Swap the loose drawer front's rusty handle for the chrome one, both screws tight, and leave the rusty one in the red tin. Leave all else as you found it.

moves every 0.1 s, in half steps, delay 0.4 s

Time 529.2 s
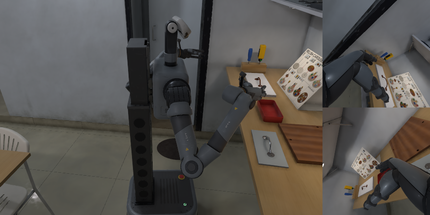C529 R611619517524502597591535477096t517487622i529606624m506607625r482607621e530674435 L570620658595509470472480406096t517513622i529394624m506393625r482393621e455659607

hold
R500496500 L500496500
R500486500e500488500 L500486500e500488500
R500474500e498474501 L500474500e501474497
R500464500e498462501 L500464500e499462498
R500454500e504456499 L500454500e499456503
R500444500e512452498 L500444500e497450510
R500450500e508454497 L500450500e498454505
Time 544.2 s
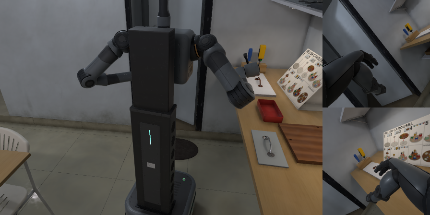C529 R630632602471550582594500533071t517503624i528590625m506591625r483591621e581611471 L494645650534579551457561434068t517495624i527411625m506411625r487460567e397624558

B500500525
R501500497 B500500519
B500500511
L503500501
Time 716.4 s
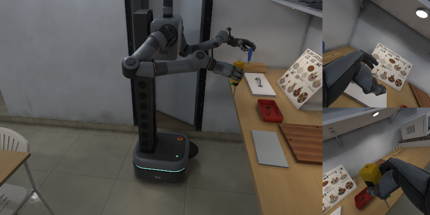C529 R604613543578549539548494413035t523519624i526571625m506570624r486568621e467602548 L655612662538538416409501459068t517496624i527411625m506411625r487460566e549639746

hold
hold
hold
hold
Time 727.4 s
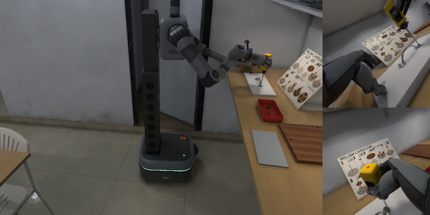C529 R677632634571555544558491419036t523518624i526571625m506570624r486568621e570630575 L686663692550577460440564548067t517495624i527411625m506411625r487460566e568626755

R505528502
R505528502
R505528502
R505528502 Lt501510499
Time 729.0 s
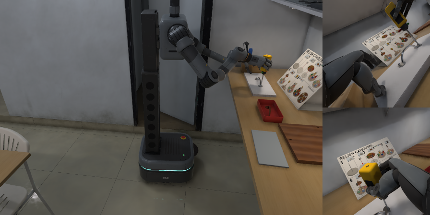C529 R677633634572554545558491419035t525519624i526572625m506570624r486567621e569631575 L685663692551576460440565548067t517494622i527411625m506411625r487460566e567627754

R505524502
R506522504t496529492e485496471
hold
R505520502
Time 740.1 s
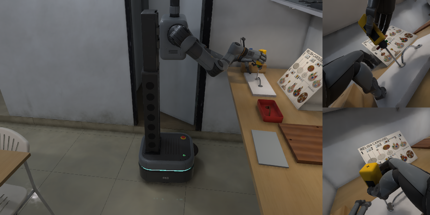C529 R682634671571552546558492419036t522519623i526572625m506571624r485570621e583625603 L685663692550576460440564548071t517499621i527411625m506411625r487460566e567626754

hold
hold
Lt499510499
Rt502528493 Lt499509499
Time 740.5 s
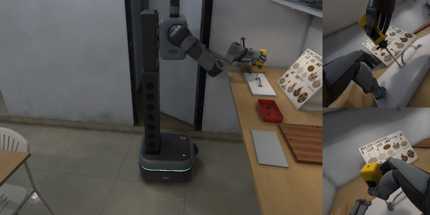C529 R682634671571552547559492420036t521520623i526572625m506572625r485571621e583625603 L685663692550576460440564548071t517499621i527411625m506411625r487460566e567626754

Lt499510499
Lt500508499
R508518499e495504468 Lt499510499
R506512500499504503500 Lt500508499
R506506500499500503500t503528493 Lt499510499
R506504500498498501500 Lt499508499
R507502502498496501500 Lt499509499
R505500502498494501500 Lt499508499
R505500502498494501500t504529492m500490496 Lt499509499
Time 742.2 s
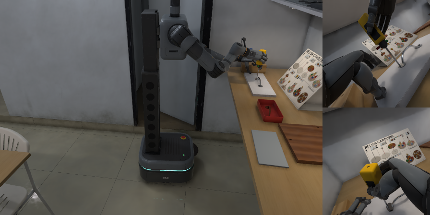C529 R683633670564554555569492428036t523519623i526572625m506570624r485569621e583624597 L686663692550577460440564548071t517499621i527411625m506411625r487460566e567626755

R503494503 Lt498509499
R505496502 Lt498508499
R506500504 Lt498509499
Lt498508499
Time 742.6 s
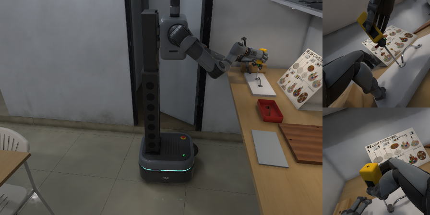C529 R683632670562553558572492431035t524519623i526571625m506570624r486568621e583624595 L686663692550577460440564548072t517500620i527411625m506411625r487460566e568626755

Lt498509499
R503504503 Lt498508499
Lt498509499
R505500502 L502512506t498508499
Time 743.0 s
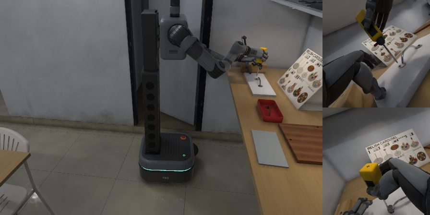C529 R683630670562553558572491431035t524519623i526571625m506570624r486568621e583624595 L686663692550577460440564548072t516500621i527411625m506411625r487460566e568626755

R506490504e497496463 L501502504t498509499
R503474503 L497486503t498507499
R501448504 L484466504500498500500t498507499
R498434490 L463454503500496500500t501495502
R495442457498498501500e491490429 L431462504500492500500t502491503
R496460425498496501500m500493498e477496402 L408474505500490500500t502489503
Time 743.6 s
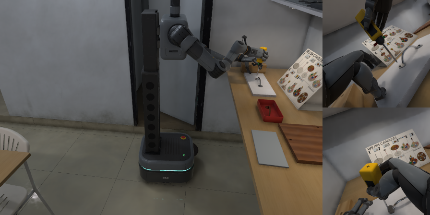C529 R683629670562553558572492431035t524519623i526571625m506570624r486568621e584623594 L686662692550577460440564548074t516502621i527411625m506411625r487460566e567626755

R495476408500496500500e462502390 L400480504500488500500
R495488404500496500500e453502387 L400480504500488500500
R497492403499494498500e445498390 L398480507501488502500
R498492405499494498500e440494394 L398482507499488503500
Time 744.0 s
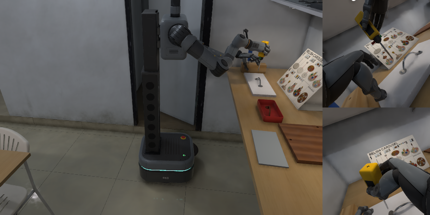C529 R683617666561554558572492432035t524519623i526571625m506570624r486568620e586620591 L677654693551577462438564546075t515503622i527411625m506411625r487460566e560623763

R496492406500496500500e438486399 L398482507498488501500e427484516
R495490404500496500500e435480402 L396482508500488500500e425482510
R495490404498496501500e430474406 L396482508501488502500e422482503
R496492406498496501500e430470413 L400482506501488502500e421484494
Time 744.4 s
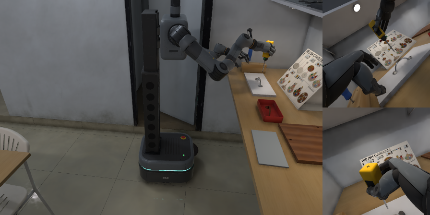C529 R682613645559554560575491434035t524519623i526571625m506570624r486568620e580619573 L655649693554578468434563541068t517496623i527411625m506411625r487460566e539622770

R497492416499496498500e432468423 L408484505498490501500e426484489
R496494431 L424488508498492501500e438486486
R499496456500498500500 L448494508500494500500
R502500476 L470498506500496500500
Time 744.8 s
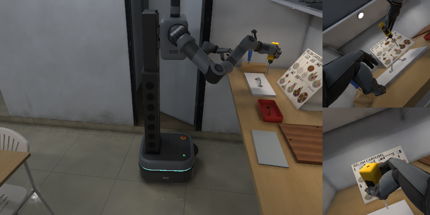C529 R680610623557554562577490437035t524519623i526571625m506570624r486568620e571616557 L633644694556578473430562534068t517496623i527411625m506411625r487460566e517618772

hold
hold
hold
hold
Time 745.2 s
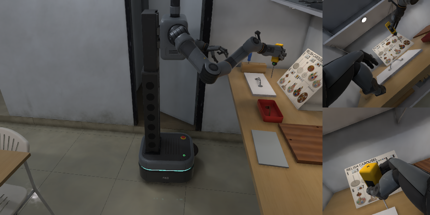C529 R679608607556553564579490440035t524519623i526571625m506570624r486568620e562610547 L616640695557579478427562530068t517496623i527411625m506411625r487460566e496613767

hold
hold
R499500503 L499504503
hold
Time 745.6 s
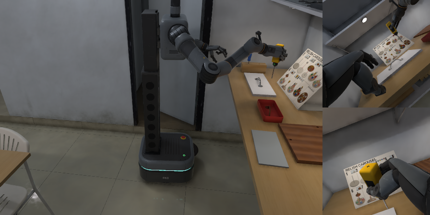C529 R680609606556553564579490439035t524519623i526571625m506570624r486568620e562610547 L615640695557579478427562529068t517496623i527411625m506411625r487460566e496613767

L497504503
R501502502
hold
hold
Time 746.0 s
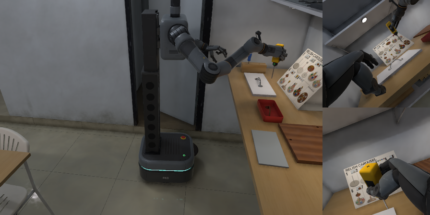C529 R679608606556553564579490439035t524519623i526571625m506570624r486568620e562610547 L615640695557579478427561529068t517496623i527411625m506411625r487460566e496613767

B501500506
B504500518
R502502506 B507500535
B510500550
R505504509 L503506508 B513501561
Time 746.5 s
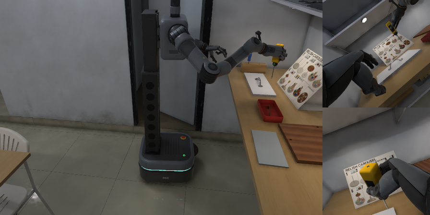C529 R679608606556553564579490439035t524519623i526571625m506570624r486568620e562610547 L615640695557579478427561529068t517496623i527411625m506411625r487460566e496613766

R503502509t500530492 B515501568
L498504507 B515501571
B515501571
B514501568
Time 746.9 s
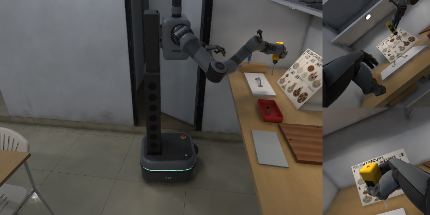C529 R686608621550553568584490447035t524519623i526571625m506570624r486568620e575610552 L614640704559579483425562523068t517496623i527411625m506411625r487460566e489613765

B513501562
B511501552
B509501539
R497502499 L498504501 B505500524
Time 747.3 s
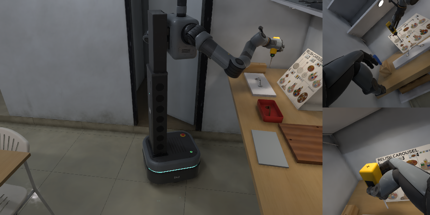C529 R697608664532553578594490468035t524519624i526571625m506570624r486568621e608610573 L607640728561579497421561504068t517496623i527411625m506411625r487460566e470613756

R499500496
R498500494 L497502499
hold
R499502503
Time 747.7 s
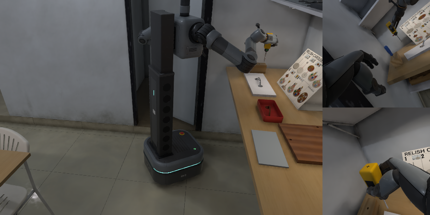C529 R699609690521554582598490481035t524519624i526571625m506570624r486568621e621610584 L601640741561579506421561493068t517496623i527411625m506411625r487460566e463613750

hold
hold
hold
hold
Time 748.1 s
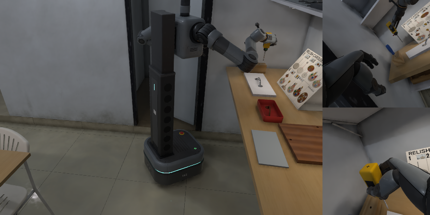C529 R698608692520553582598490482035t524519624i526571625m506570624r486568621e622610585 L600640741561579507422562492068t517496623i527411625m506411625r487460566e462613750

R498498511
R499500526 L497504503
R503506544
R507512559 L498504505
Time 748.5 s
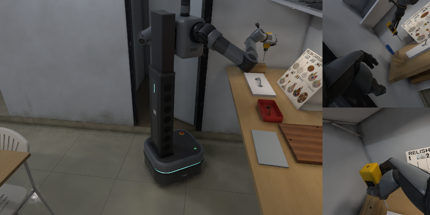C529 R698608692520553582598490482035t524519624i526571625m506570624r486568621e622610585 L601640741561579506421561492068t517496623i527411625m506411625r487460566e462613750

R510514575
R515516584
R516516579e511504541
R513516565e508500529
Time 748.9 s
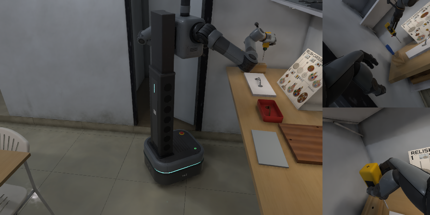C529 R699609698520553582598490483035t524519624i526571625m506570624r486568621e624612593 L600640741561579507422562492068t517496623i527411625m506411625r487460566e462613750

R511510543e502500510
R507506525e498500494
R502502512e497498480
Re496500472
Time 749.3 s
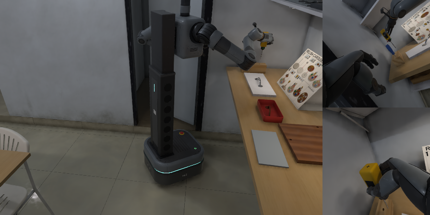C529 R702612715520554582598490483035t524519624i526571625m506570624r486568621e628614608 L600640741561579507421561492068t517496623i527411625m506411625r487460566e462613750

hold
hold
R501510504500502500500
R504520505498502501500
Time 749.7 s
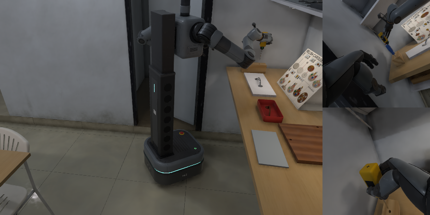C529 R703613720520554582598490483035t524519624i526571625m506570624r486568621e628614612 L600640741561579507422561492068t517496623i527411625m506411625r487460566e462613750

R503524508
R502524506497500499500
R501524504
R501524502e495504468
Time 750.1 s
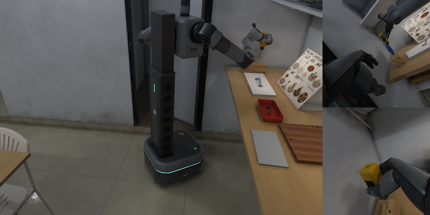C529 R703614720521554582598490482035t524519624i526571625m506570624r486568621e628615612 L600640741561579507422562492068t517496623i527411625m506411625r487460566e462613750

R499522503e495504468
R499522503e491506469
R499518503e492504471
R501516502
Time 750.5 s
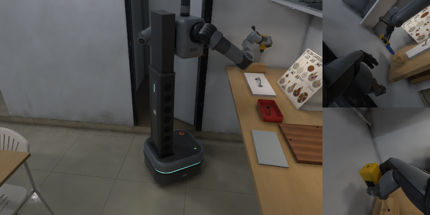C529 R704619720521555581598489482035t524519624i526571625m506570624r486568621e627617613 L600640741561579507422561492068t517496623i527411625m506411625r487460566e462613750

L497504503
hold
R499502503
hold
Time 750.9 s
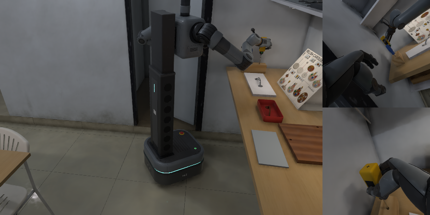C529 R704623720521555581598489482035t524519624i526571625m506570624r486568621e626618613 L600640741561579507421561492068t517496623i527411625m506411625r487460566e462613750

Rt502530491
R499510503
R500522500
R500536500 L499504503
R501544502
R501544502
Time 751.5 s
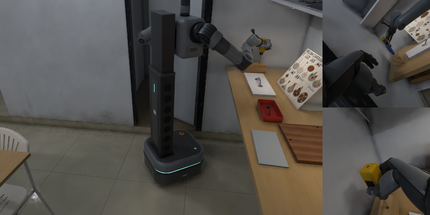C529 R704624720521555581598489482035t524519624i526571625m506570624r486568621e626618613 L600640741561579507422561492068t517496623i527411625m506411625r487460566e462613750

R501534502
R501526502e495504474
R498518505e497500474
R499508503
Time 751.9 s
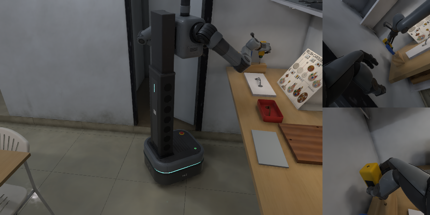C529 R704633720521555581598489482035t524519623i526572625m506570624r486568621e623622614 L600640741561579507421561492068t517496623i527411625m506411625r487460566e462613750

R499504503
R499502503 L497504503
hold
R499502503t500523495i499487497m500494498r500497499
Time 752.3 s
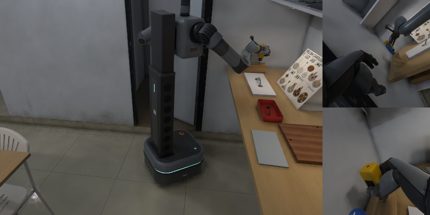C529 R704637720521555581598489482035t524519623i526572625m506570624r486568621e622623614 L600640741561579507422561492068t517496623i527411625m506411625r487460566e462613750

Rt500508499i500495499m500498499r500499500
Rt500499500i500501500m500501500r500501500
Rt500499500m500502500r500502500
Rt500499500i500502500m500502500r500502500
Rt501499500i500502500m500503500r500503500
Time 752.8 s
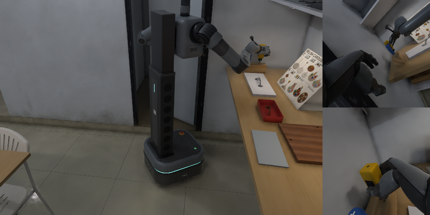C529 R704637720521555581598489482036t524518624i526572625m506570624r486568620e622624614 L600640741561579507422561492068t517496623i527411625m506411625r487460566e462613750

Rt500496500i501506500m500506500r499507500
Rt496491500i501511500m500511501r499512500
Rt495491500i501512500m500512501r499513501
Rt495494500r499511500
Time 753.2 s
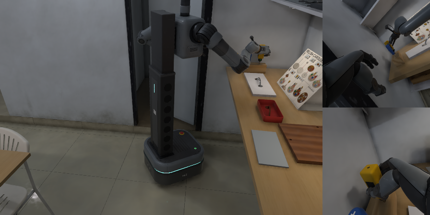C529 R704636720521555581598489482041t524516624i526574625m506572624r485570621e622624614 L600640741561579507422562492068t517496623i527411625m506411625r487460566e462613750

Rt496498500m500505500
Ri500501500
hold
R498502494
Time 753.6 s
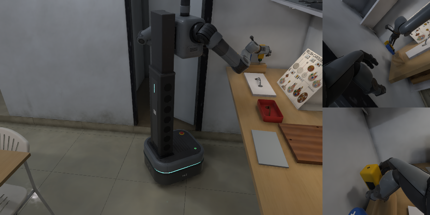C529 R704637720521555581598489482062t520507624i527586625m506585625r484584621e622624614 L600640741561579507422562492068t517496623i527411625m506411625r487460566e462613750

R494500483
R492496465
R489492451
R487488445
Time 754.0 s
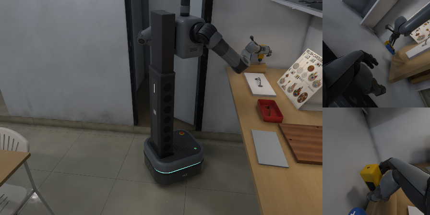C529 R703637720521555581598489482064t517507624i527587625m506587625r484587621e622624614 L600640741561579507422562492068t517496623i527411625m506411625r487460566e462613750

R484488444e485484412
R483482434e482476402
R480478426e475470396
R479478429e472466399
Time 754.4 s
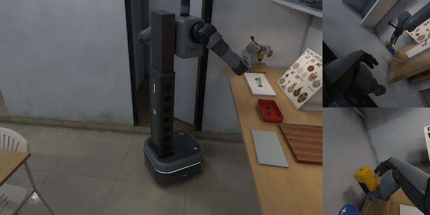C529 R701635711521555581598489482064t517507624i527587625m506587625r484587621e620624606 L600640741561579507422562492068t517496623i527411625m506411625r487460566e462613750

R482480438
R487488458
R492494477
R497498492
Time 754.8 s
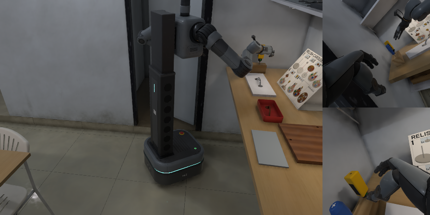C529 R697630695521554581598489482064t517507624i527587625m506587625r484587621e617621591 L600640741561579506422562492068t517496623i527411625m506411625r487460566e462613750

hold
hold
hold
hold
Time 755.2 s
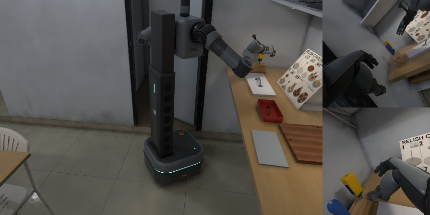C529 R695627686521554581598489482064t517507624i527587625m506587625r484587621e614617580 L600640741561579507422562492068t517496623i527411625m506411625r487460566e462613750

R501506502
R503506501
R503504501
hold
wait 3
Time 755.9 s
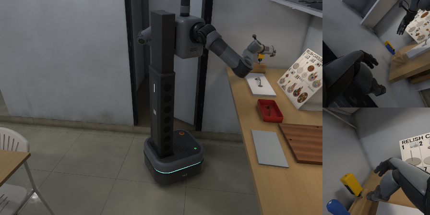C529 R695627686521555581598489482064t517507624i527587625m506587625r484587621e614616580 L600640741561579507422562492068t517496623i527411625m506411625r487460566e462613750

hold
hold
hold
hold
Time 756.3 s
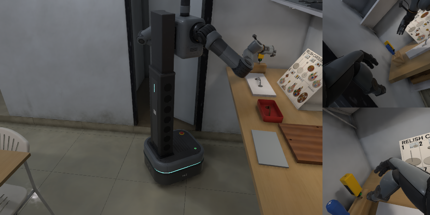C529 R695627686521554581598489482064t517507624i527587625m506587625r484587621e614616580 L600640741561579507422562492068t517496623i527411625m506411625r487460566e462613750

hold
hold
hold
hold
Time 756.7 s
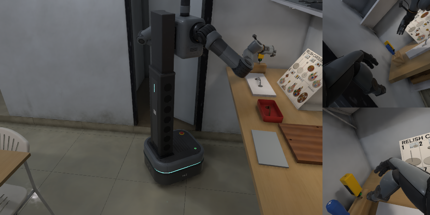C529 R695627686521555581598489482064t517507624i527587625m506587625r484587621e614616580 L600640741561579507422562492068t517496623i527411625m506411625r487460566e462613750

done
